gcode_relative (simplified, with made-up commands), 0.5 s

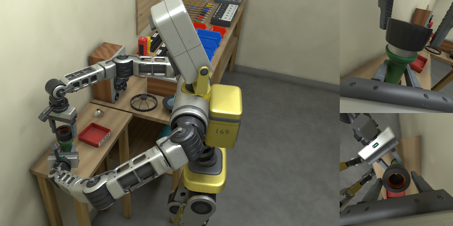R 544 19 1018, 0 0 -100, 99 -13 0, 78. L 544 19 930, 23 -95 -23, -97 -24 0, 42. Base. Camera 34 1005 1960, 7 -78 -62, -99 -13 4

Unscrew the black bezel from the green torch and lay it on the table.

T1 G91 G1 X0.2 Y0.2 Z-0.3 A0.1 B0.3 C-60.2 S77.6
T2 G91 G1 X0.0 Y0.0 Z0.0 A0.0 B0.0 C0.0 S32.0
